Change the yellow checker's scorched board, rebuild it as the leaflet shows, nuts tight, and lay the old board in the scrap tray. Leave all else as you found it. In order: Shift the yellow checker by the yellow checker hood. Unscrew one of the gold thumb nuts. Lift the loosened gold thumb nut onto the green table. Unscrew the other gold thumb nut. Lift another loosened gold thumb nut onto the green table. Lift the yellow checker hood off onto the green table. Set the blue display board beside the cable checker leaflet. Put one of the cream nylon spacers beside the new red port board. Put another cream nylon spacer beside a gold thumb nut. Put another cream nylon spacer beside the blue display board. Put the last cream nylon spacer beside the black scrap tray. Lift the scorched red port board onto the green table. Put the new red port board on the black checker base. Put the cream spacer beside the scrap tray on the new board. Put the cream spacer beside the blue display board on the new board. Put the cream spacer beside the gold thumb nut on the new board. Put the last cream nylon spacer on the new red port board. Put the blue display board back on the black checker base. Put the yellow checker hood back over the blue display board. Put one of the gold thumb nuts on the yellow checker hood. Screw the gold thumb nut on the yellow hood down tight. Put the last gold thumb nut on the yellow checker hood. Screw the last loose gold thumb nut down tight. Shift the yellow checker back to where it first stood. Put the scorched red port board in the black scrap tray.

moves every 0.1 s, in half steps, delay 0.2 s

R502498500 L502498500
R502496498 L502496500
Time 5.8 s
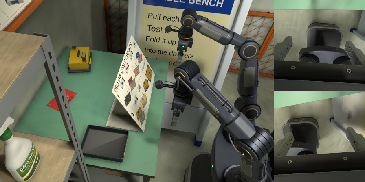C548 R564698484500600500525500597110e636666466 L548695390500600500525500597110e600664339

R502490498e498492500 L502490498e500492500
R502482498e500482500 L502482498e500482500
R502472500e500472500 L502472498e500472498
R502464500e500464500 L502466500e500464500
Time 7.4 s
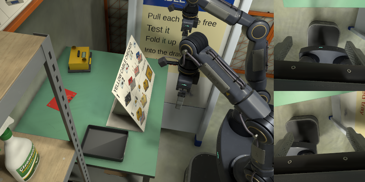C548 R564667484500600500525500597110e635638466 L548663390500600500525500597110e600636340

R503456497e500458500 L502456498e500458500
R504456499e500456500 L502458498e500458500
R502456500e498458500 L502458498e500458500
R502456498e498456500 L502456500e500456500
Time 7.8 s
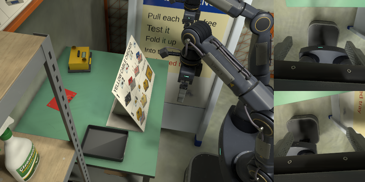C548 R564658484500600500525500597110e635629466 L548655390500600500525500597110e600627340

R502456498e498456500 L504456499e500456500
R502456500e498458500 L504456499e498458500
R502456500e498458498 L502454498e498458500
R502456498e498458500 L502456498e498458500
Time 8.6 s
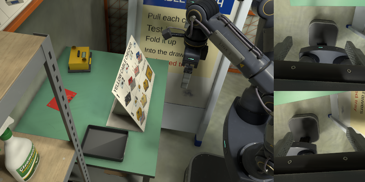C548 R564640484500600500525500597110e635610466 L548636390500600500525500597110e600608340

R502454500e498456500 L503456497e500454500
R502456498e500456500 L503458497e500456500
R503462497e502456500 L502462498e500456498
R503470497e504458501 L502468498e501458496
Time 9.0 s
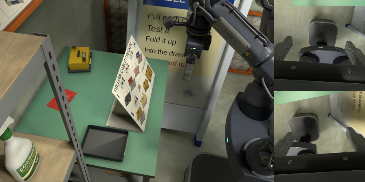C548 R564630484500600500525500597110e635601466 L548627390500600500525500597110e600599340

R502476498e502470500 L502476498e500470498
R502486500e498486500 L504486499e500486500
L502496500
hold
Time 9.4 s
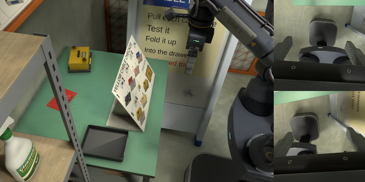C548 R564627484500600500525500597110e636594466 L548623390500600500525500597110e600592339

R502496498
hold
hold
B500500502
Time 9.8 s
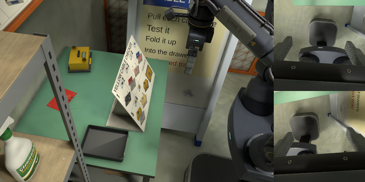C548 R564627484500600500525500597110e636594466 L548624390500600500525500597110e600592339

B500500507
B500500516
B500500526
B500500535
B500500544
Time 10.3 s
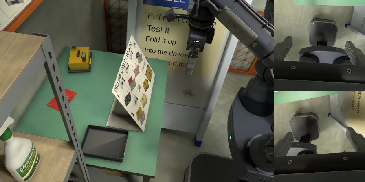C548 R560627480500600500521500598110e633594465 L548623386500600500521500598110e602592337

B500500551
B500500559
B500500565
B500500571
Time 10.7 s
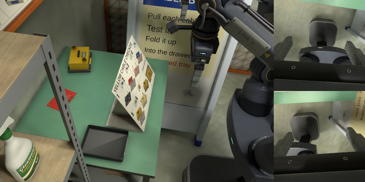C548 R549627467500600500509500600110e621594461 L548623372500600500509500600110e610592329

B500500576
B500500581
B500500582
B500500586
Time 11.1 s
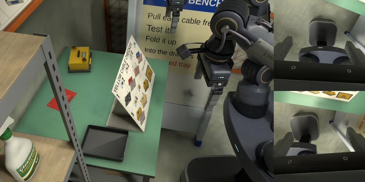C548 R535627442500600500488500599110e606594451 L553623349500600500488500599110e623592320

B500500585
B500500585
B500500584
B500500581
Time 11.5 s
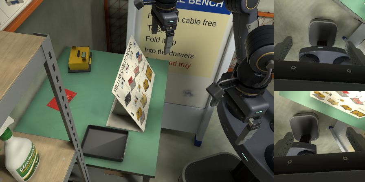C548 R524627410500600500464500593110e591594436 L565623324500600500464500593110e640592313

B500500576
B500500572
B500500567
B500500561
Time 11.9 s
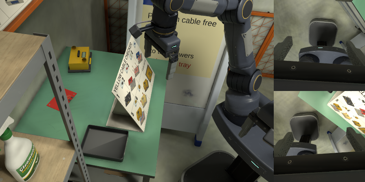C548 R522627378500600500443500582110e582594419 L582623304500600500443500582110e657592311

B500500554
B500500546
B500500538
B500500528
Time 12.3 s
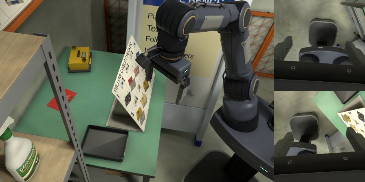C548 R526627353500600500429500570110e577594406 L598623291500600500429500570110e669592311

B500500519
B500500509
B500495503
B501484500
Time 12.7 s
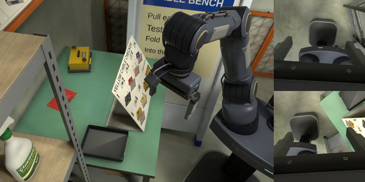C548 R528627345500600500425500566110e576594401 L604623288500600500425500566110e673592312

B502470500
B503457499
B503446500
B503440500
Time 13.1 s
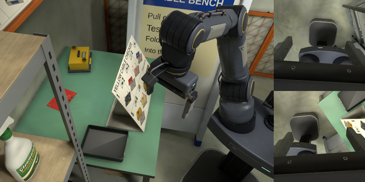C548 R522626349500600500425500566110e567594408 L598623293500600500425500566110e664592319

B503439500
R506498501 B503440500
B503444501
L503498500 B503453500
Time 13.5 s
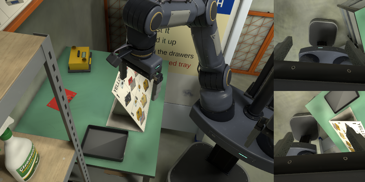C548 R502627366500600500425500566110e547594424 L578623309500600500425500566110e645592334

B502466500
B501481500
hold
hold
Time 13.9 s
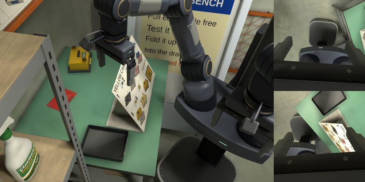C548 R487627377501600500425501566110e536594433 L563623320501600500425501566110e633592344

hold
hold
hold
hold
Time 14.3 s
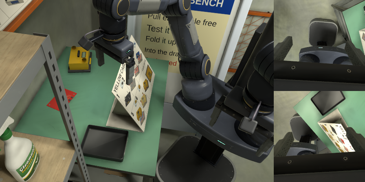C548 R488627377500600500425500566110e535594433 L564623320500600500425500566110e633592344

hold
E499500
E487502
E463505
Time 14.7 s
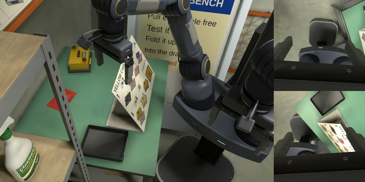C548 R487627377500600500425500566110e535594433 L564623320500600500425500566110e633592344

E431509
E398514
E370518
E352520
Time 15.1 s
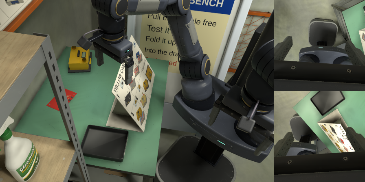C548 R488627377500600500425500566110e535594433 L564623320500600500425500566110e633592344

E342522
E344521
E357520
E380516
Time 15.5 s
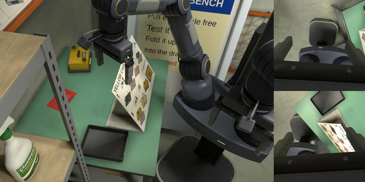C548 R488627377500600500425500566110e535594433 L564623320500600500425500566110e633592344

E410512
E446507
hold
hold
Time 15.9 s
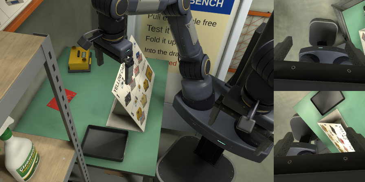C548 R488627377500600500425500566110e535594433 L564623320500600500425500566110e633592344

hold
hold
hold
hold
